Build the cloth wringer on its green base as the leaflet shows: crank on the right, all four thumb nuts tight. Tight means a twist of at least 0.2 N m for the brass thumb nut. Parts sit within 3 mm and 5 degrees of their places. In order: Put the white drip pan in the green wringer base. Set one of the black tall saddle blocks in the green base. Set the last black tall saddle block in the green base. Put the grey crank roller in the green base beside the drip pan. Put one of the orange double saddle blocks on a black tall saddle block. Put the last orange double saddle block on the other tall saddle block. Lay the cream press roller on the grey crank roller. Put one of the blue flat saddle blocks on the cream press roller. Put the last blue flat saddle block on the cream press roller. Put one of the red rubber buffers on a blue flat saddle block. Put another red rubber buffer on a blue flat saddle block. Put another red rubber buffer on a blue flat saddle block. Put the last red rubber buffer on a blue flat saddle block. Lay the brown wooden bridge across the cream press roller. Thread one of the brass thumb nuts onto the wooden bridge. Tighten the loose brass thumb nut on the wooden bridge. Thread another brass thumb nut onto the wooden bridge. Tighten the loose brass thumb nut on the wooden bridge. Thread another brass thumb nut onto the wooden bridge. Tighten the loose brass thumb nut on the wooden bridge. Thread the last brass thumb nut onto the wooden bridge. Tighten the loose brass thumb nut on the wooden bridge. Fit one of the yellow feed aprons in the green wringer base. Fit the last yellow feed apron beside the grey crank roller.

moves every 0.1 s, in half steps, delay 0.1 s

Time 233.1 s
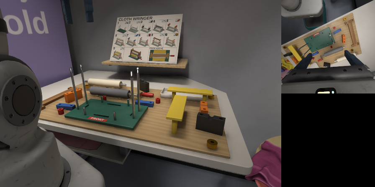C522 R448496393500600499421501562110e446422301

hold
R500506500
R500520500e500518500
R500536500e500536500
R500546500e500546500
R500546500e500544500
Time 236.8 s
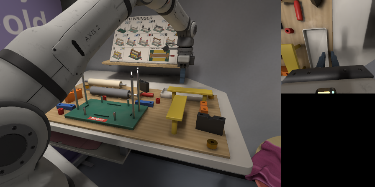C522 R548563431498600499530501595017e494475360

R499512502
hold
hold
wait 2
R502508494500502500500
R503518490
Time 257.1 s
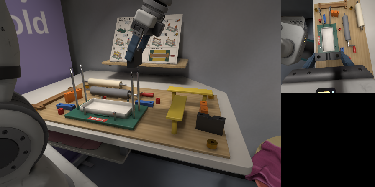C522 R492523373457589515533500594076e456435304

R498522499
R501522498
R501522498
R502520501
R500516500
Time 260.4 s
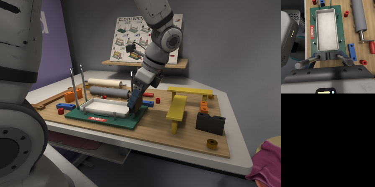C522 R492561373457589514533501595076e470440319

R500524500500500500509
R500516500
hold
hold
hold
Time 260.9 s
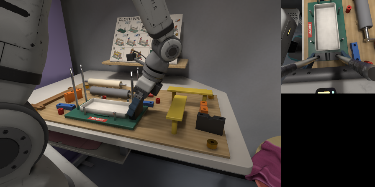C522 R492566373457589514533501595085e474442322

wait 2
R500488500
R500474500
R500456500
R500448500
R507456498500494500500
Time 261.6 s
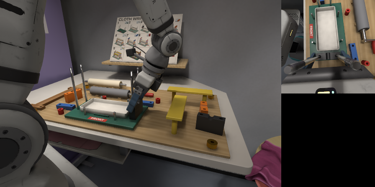C522 R492561373458589514533501595085e471440320

R515472491500488500500
R533488486500476500500
R551494478500464500500
R570496471500450500500
R583496466500442500505
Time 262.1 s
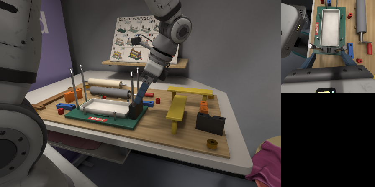C522 R498554370456589507517500599085e472440318

R589496461500436500500
R593496462498434499500
R593496462499434498500
R595496463501434498500
R595494463500436500500
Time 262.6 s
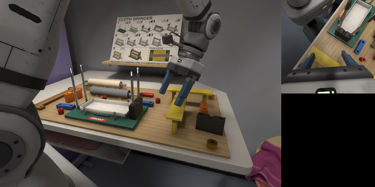C522 R521553361459589483461500592090e485447324

R592494464498438499500
R583496468499444498500
R569498473501450498500
R553508481500462500500
R538518487500474500500
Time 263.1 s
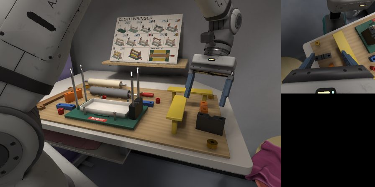C522 R544552352472589465420499560090e493452327

R520524493499486498500
R507520496499494498500
R500512500
hold
R500500500
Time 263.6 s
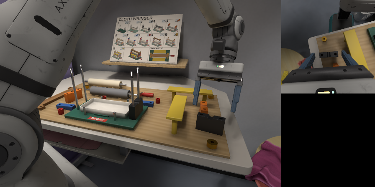C522 R549556350477589461413500549090e496455329

hold
hold
R499508498
R497518495501500502500
R495532495
R497542497499500502500
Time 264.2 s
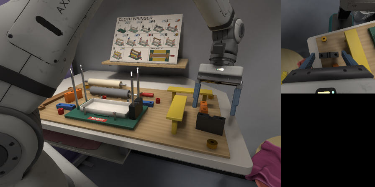C522 R549559349477589461413499550090e497455329

R498542499
R500538500
R500526500
R498518499
hold
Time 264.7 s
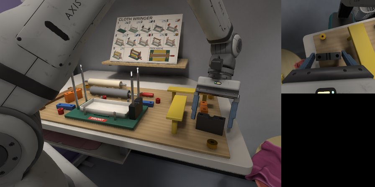C522 R548568349476589461413498550090e501459331

R500502500
hold
R500500500500500500475
hold
hold
hold
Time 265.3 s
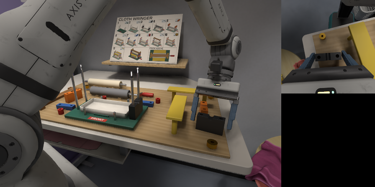C522 R548569349476589461413498550086e501459332

hold
hold
R501494498
R501484498
R500468500
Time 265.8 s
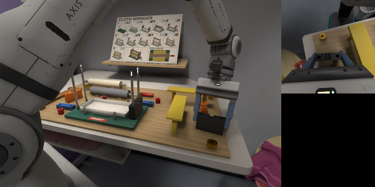C522 R548568349476589461413498550076e501459331

R499450502
R500442500
R500442500
R500454500
R500470500
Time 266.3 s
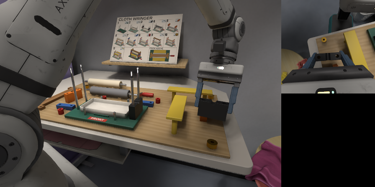C522 R548556349476589461413498550076e497455328

R500484500
hold
hold
hold
R500486500
R498468499
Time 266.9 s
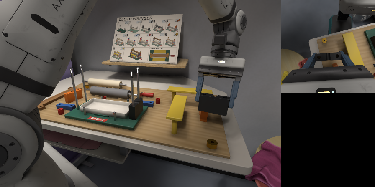C522 R548553349476589461413498550076e495453328

R493436502500496500500
R482412504500492500500
R462400513500482500500
R439402519500472500500
R413424531500460500500
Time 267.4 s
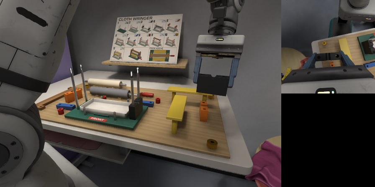C522 R545536351479589460410498544076e487447324

R397452537500452500500
R388472541499448502500
R385482542499446502500
R383488544500446500500
R383488544500446500500
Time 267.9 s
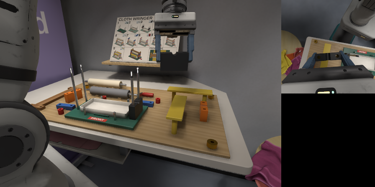C522 R518523360498589454400499502076e465439318

R383488544501446502500
R384488546501446502500
R384488548502446501500
R382488547502444501500
R382486547501444502500
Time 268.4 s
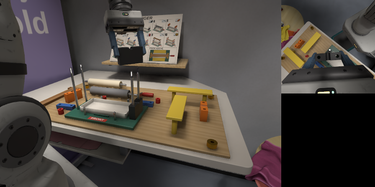C522 R491520370518589458409499458076e451436311

R382486547499446502500
R383488550499446502500
R386490548501448502500
R396490543501454502500
R411492539501460502500
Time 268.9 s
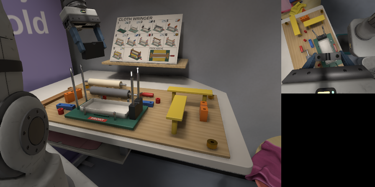C522 R458516384537589474444499417076e444435310

R432502532501468502500
R451514522500476500500
R472522513500488500500
R488522507
R498514501
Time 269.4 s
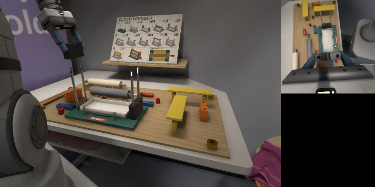C522 R441518391542589485468499405076e441436314

hold
R500500500500498500500
hold
hold
hold
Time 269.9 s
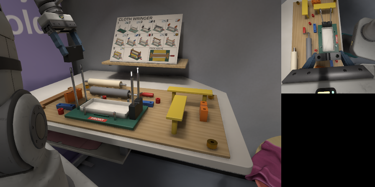C522 R441520391542590485468499405076e440436315

hold
R500508500
R502518501498502499500
R502522501
R499522502498500499500
R500522500498500499500
R500524500
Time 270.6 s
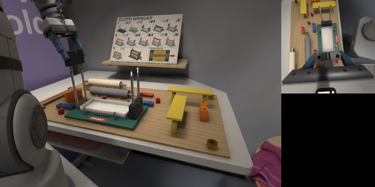C522 R441524391542589484467498405076e440437317

R500524500
R500522500
R500520500
R500516500
hold
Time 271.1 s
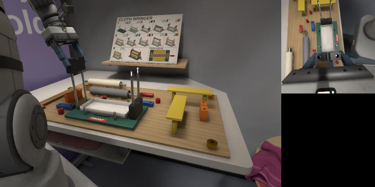C522 R441530391542589483467497406076e439438320

hold
hold
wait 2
R500512500
R500526500
R500542500
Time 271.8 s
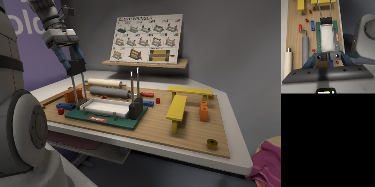C522 R441532391542589483467498406076e439438321

R498554499
R498562499
R500562500
R500562500
R500562500
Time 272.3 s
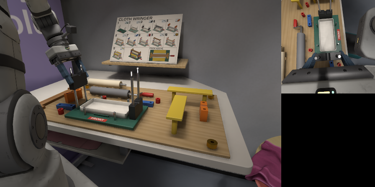C522 R441546391542589483467497406076e437440328

R498562499
R498558499
R500548500
R500538500500500500514
R500526500500500500509
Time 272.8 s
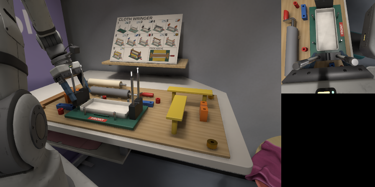C522 R441562391542589483467497406076e434444337

R498516499
hold
R500502500
hold
hold
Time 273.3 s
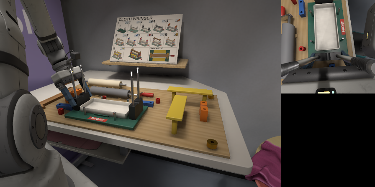C522 R441566391542589483467497406085e433446339

hold
R500486500
R500472500
R501454498
R500438500
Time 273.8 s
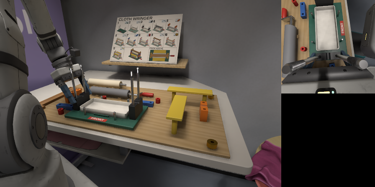C522 R441562391542589483467497406085e434445338

R500418500
R501400498
R502388501
R505388503501500502500
R512404516503500505500
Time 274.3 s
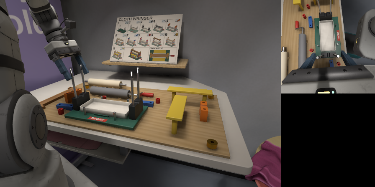C522 R441541391542589483467498405085e438439325

R522428526504500509467
R537468547506500518500
R549502565508500525500
R559534575511500528500
R561552582513500530500
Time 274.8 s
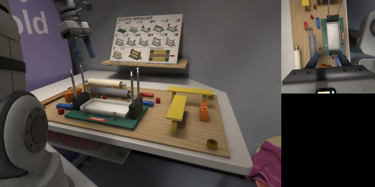C522 R450527402527595488468498405060e442438321

R562564580513502530500
R558572577513502530500
R544582561510500523500
R532588544508500517500
R517582523506500508500
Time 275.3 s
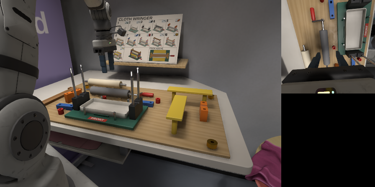C522 R464546421503600497467498406052e451444338

R510568511505500503500
R501546502
R499528502
R500512500500500500500
hold
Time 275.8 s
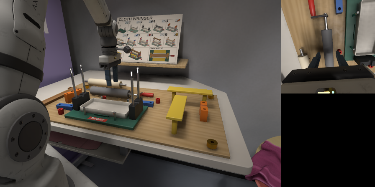C522 R465559423500600500467500406052e454449346

hold
hold
R498500499
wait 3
R500510500498500499500
R502520501
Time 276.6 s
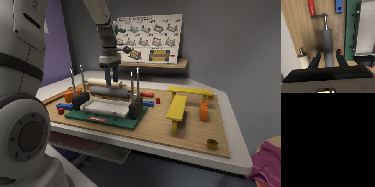C522 R465560423500600500467500406052e454449347

R502536501498498501500
R500546500
R500548500498500499500
R500542500
R500530500
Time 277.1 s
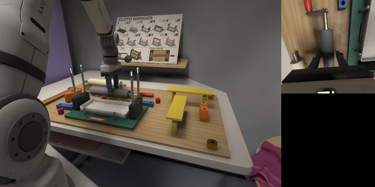C522 R465570423500600497468497405052e455452352

R500518500
R500508500
hold
hold
R500500500500500500479
hold
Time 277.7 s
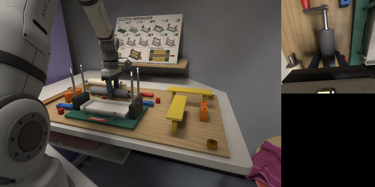C522 R465574423500600498468498405052e455454354

hold
hold
R500498500
R500490500
R500476500
